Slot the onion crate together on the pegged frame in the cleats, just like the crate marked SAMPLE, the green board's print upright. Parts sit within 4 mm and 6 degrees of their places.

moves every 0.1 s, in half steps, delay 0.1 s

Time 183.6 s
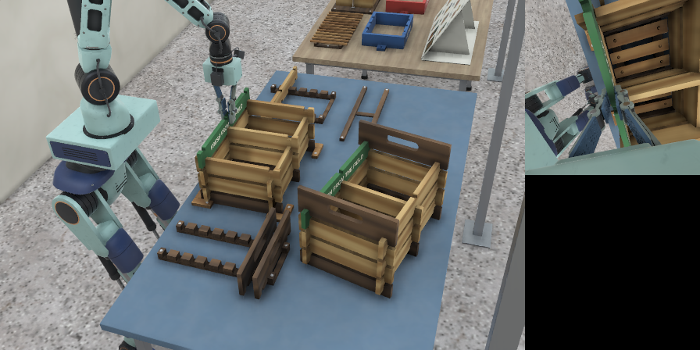C538 R457742636499600500594501465012e391613631

hold
R500496500
R500476500
R501452503
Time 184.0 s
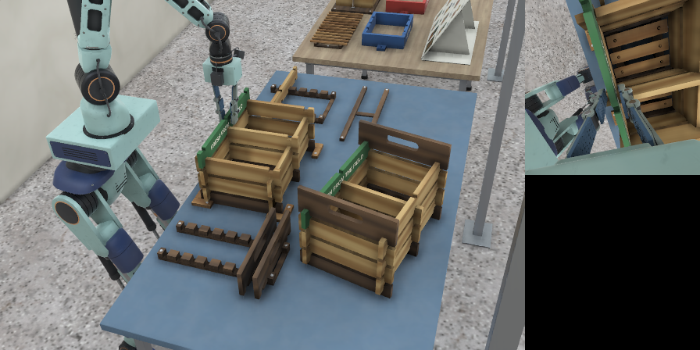C538 R457742636499600500594501465026e391613631

R509438521
R520438546
R532460573
R540486592
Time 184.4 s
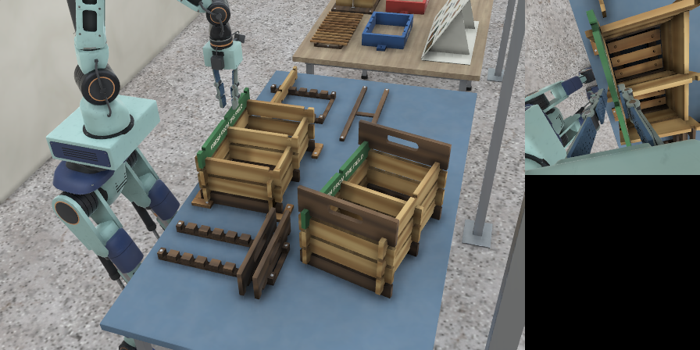C538 R459730641499600500594501465026e386612629

R544502601e546516549
R544506601
R544510601
R544514601
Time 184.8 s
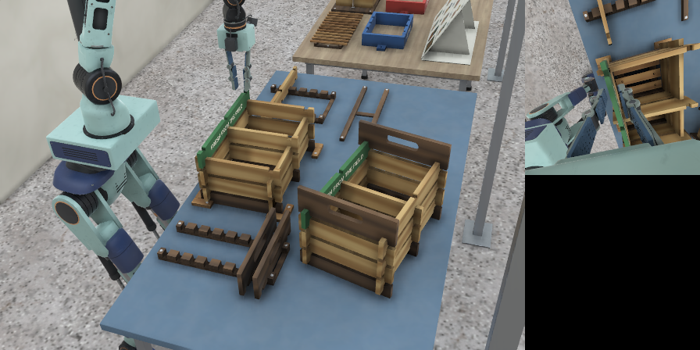C538 R468728662499600500594501465026e395615639

R542522600501500498500
R542530597
R541540594
R540546592
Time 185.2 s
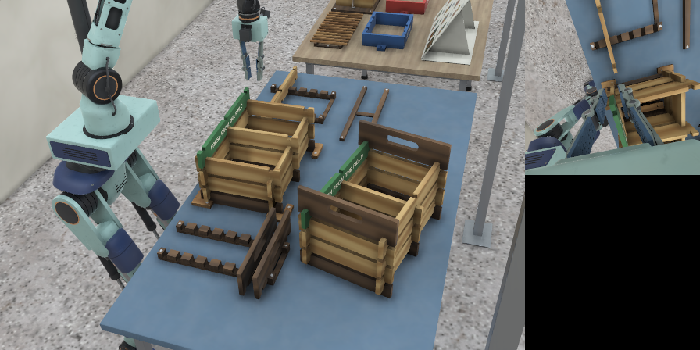C538 R477733684499600499593501465026e407623651

R541550590502500497500e543554563
R540552587
R539552589
R539554589
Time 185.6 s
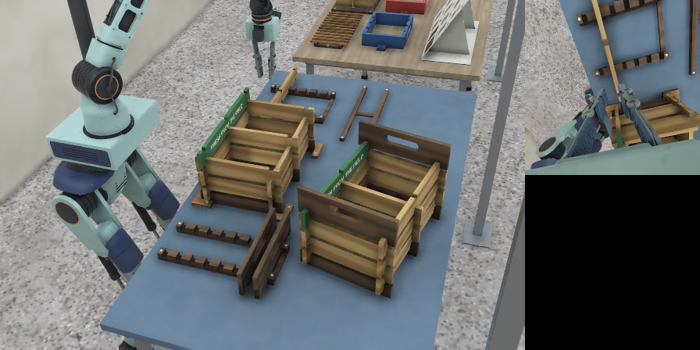C538 R485744704499600499593501464026e417635665

R539556586
R539556582
R533560572
R523558552
